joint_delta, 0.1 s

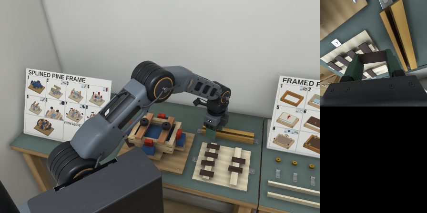R joints 84 55 73 0 52 -103, 117 -562 84, 0 0 -100, 33 -95 0, 51. Torso joints 572. Base. Camera -496 62 882, 68 -41 -61, -55 -84 -4

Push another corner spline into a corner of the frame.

R466476538501485338490
